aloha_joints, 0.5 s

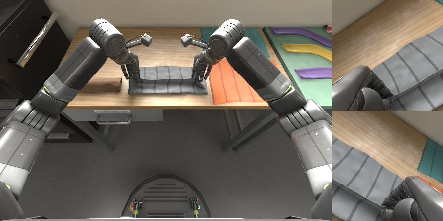R joints 64 28 -49 95 48 -93 51, 547 -117 816, -27 15 -95, 96 0 -27, 0, tips 14 39 125, 20 51 126, 4 49 126, -12 45 121, -28 49 109. L joints 63 27 -47 95 47 -95 50, 547 115 817, -27 -14 -95, -96 0 28, 0, tips 12 -40 125, 17 -51 125, 3 -50 126, -13 -47 122, -28 -48 110. Torso joints 203. Base. Head 0 52. Camera 133 0 1271, 50 0 -86, 0 -100 0
[1.091, 0.468, -0.821, 1.657, 0.815, -1.655, 0.870, 0.00, 0.012, -0.040, 0.125, 0.017, -0.051, 0.125, 0.003, -0.050, 0.126, -0.013, -0.047, 0.122, -0.028, -0.048, 0.110, 1.110, 0.495, -0.856, 1.662, 0.842, -1.627, 0.890, 0.00, 0.014, 0.039, 0.125, 0.020, 0.051, 0.126, 0.004, 0.049, 0.126, -0.012, 0.045, 0.121, -0.028, 0.049, 0.109, 0.203, 0.000, 0.000, 0.000, 0.000, 0.907]

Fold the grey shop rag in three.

[1.177, 0.357, -0.828, 1.329, 0.937, -1.744, 0.751, 0.00, 0.017, -0.064, 0.115, 0.019, -0.036, 0.120, 0.004, -0.042, 0.122, -0.012, -0.047, 0.122, -0.027, -0.049, 0.109, 1.190, 0.379, -0.863, 1.336, 0.969, -1.719, 0.772, 0.00, 0.018, 0.064, 0.114, 0.019, 0.037, 0.120, 0.005, 0.041, 0.122, -0.012, 0.045, 0.121, -0.028, 0.049, 0.109, 0.203, 0.000, 0.000, 0.000, -0.002, 0.906]
